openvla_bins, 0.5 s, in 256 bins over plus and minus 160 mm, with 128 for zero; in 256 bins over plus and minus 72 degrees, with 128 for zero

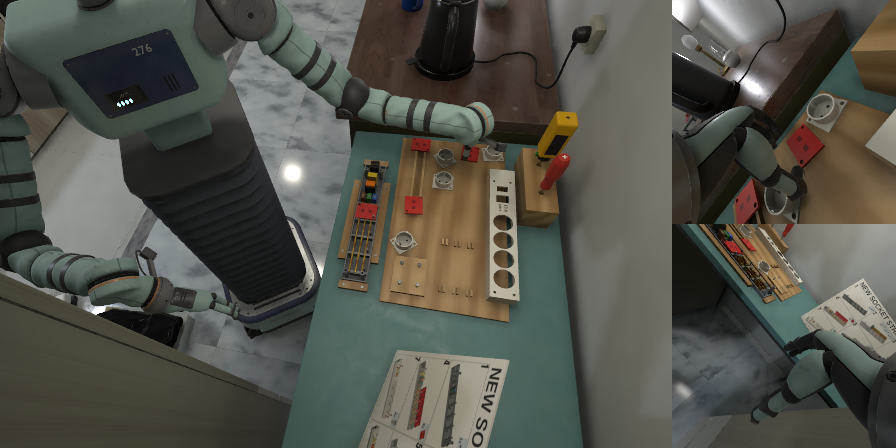R -253 177 750, 10 50 86, 99 4 -13, 81, tips 13 -10 103, 18 89 104, 3 90 105. L 356 -204 981, 9 51 86, -36 82 -45, 36, tips 13 -6 94, 13 -72 95, 5 -37 62. Base. Camera 819, -9 -50 -86

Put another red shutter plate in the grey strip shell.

128 128 128 128 128 128 255 128 128 128 128 128 128 128 128 128 137 128 138 127 125 124 113 128 128 128 128 128 128 128 128 128 128 128 128
